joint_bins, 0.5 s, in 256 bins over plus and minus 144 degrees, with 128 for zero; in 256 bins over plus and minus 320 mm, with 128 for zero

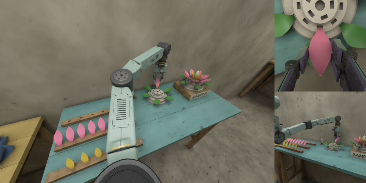R joints 0 103 87 58 81 98 138, 793 -327 933, 3 -1 -100, 30 96 0, 37. Torso joints 611. Base. Camera 238 -20 1349, 74 -18 -65, -24 -97 0

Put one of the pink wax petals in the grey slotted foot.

128 128 128 128 128 128 128 77 128 128 128 128
